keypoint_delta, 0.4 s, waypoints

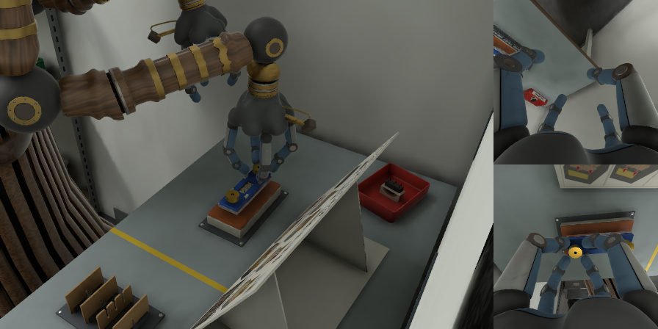R 40 597 797, 0 100 0, -99 0 -14, 39, tips 0 -30 179, 30 0 179, 0 29 179, -30 0 179. L -62 512 1037, 29 95 -10, -80 30 52, 65, tips 0 42 179, 87 0 179, 0 -42 179, -87 0 179. Base. Camera 1485, 1 60 80, 100 -2 0

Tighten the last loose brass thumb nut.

R500500500471500496530500504t500509498i492500498m500492498r508500498 L500500500497501503504499498i500500500m500500501r500500500 B500500500
